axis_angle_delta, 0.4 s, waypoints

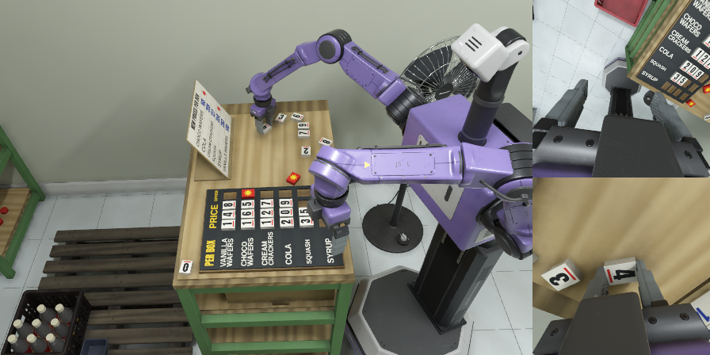R 380 -674 32, 0 0 -100, 90 44 0, 43. L 500 100 404, 0 0 -100, 0 -100 0, 94. Base. Camera 801 624 1262, -20 -63 -75, -93 35 -5

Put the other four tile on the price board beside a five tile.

right position: 0.2 5.3 4.0; rotation: 0.00 -0.03 -1.00 5.5; gripper: 3.3
base: 0.0 0.0 0.0
